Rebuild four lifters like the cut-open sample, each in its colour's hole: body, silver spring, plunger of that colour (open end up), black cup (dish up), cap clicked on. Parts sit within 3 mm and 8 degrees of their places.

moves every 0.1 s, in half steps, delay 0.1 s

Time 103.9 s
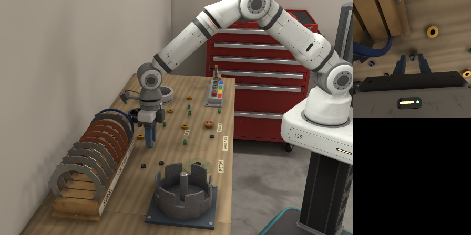C526 R481665534500600500528500596031e556553548

hold
hold
hold
hold
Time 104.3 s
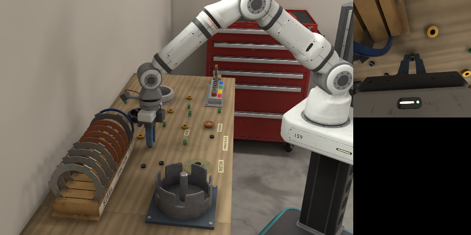C526 R481665534500600500528500596015e556553548

R501484502
R501458502
R506426510
R515408526500498500500
R531414552500496500500
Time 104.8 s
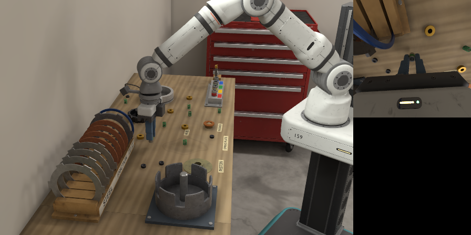C526 R481660534500600500528500596015e559549549

R546440578
R554468596500496500500
R558488603
R559498604502496499500
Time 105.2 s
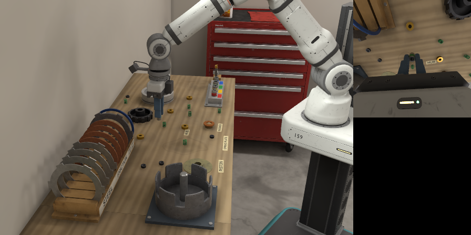C526 R489645548499600500525500597015e569538556

R562500605
R559500604502496499500
R559500604
R559500604502496499500
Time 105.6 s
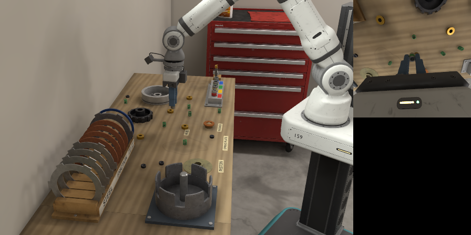C526 R501644569499600500523500597015e577532565

R559500604
R559498604500496500500
R562500605
R562498605502496499500
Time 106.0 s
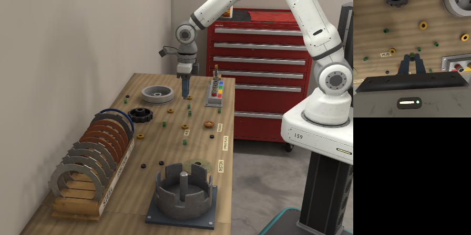C526 R512644590499600500521500598015e584528574

R561500603
R558498603502496499500
R559500604
R560500606502496499500
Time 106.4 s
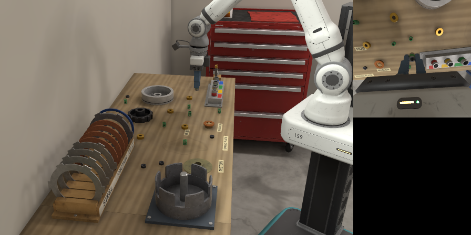C526 R524644611500600500518500598015e590526582

R560500606
R559500604502496499500
R559500604
R554500596500498500500
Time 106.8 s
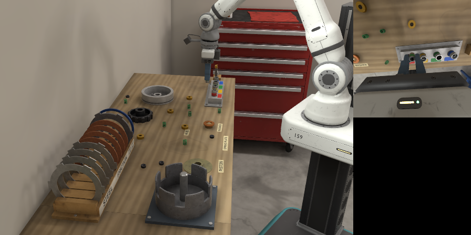C526 R536644632500600500516500599015e595527590

R546500582
R533498555
R515500526
hold
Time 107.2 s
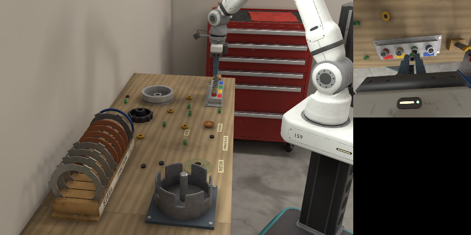C526 R546644649499600499515501599015e598528597

hold
hold
R500512500
R499526498
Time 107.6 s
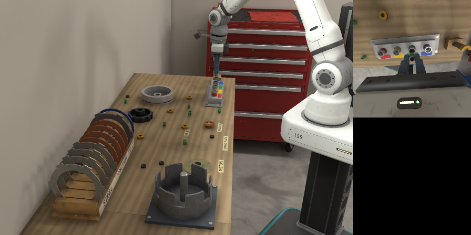C526 R546644649500600500515500599015e598528598

R499530498
R500524500
R500520500
R500518500
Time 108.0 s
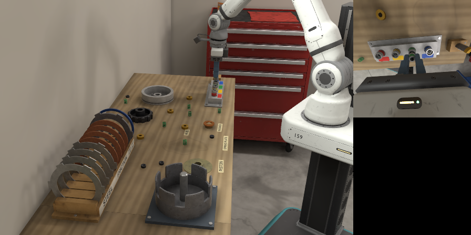C526 R546649649500600500515500599015e596530600

R500518500
R500518500
R500514500
hold
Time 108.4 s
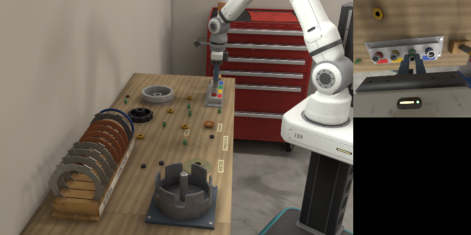C526 R546653649500600500515500599015e594531601

hold
hold
R500500500500500500516
hold
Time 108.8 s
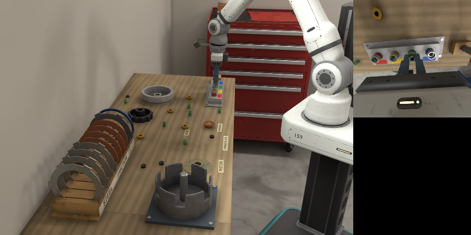C526 R546654649500600500515500599015e594531602

hold
hold
hold
hold
R499488494
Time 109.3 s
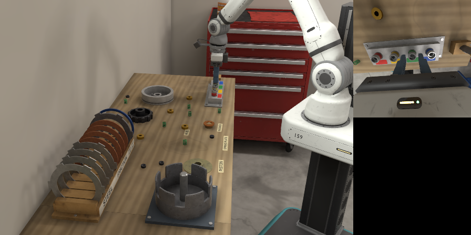C526 R546654649500600500515500599031e594531602

R497468479
R494460450
R489470414
R484488391
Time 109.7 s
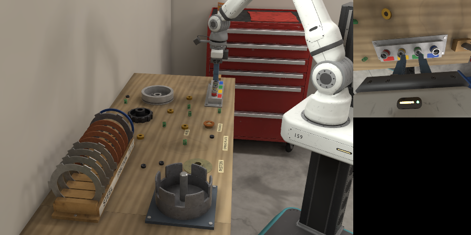C526 R545649643500600500515500599031e596529597

R481496381
R483498380
R483500380
R483500380
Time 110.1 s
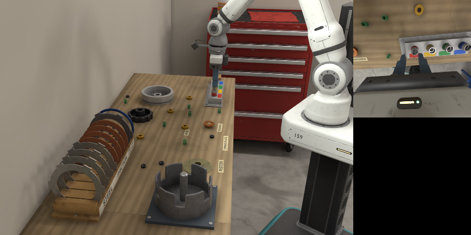C526 R542647620500600501515500599031e598524586

R483500380
R483500380
R484500379
R483500380
